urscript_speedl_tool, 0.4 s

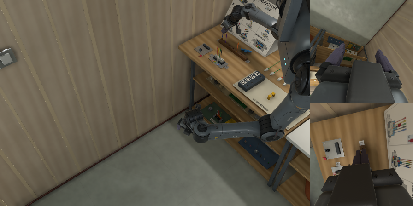R 379 1388 1763, -24 91 35, 82 0 58, 5. L 93 1360 947, -6 95 29, -84 -21 50, 94. Base. Camera 1496, -4 76 64, 100 6 0

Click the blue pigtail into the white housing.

speedl(in_tool([-0.072, -0.077, -0.079, 0.00, 0.00, 0.00]), a=5) # right
rq_move(255) # right
speedl(in_tool([0.000, 0.000, 0.000, 0.00, 0.00, 0.00]), a=5) # left
rq_move(0) # left
set_base([0.000, 0.000, 0.000])
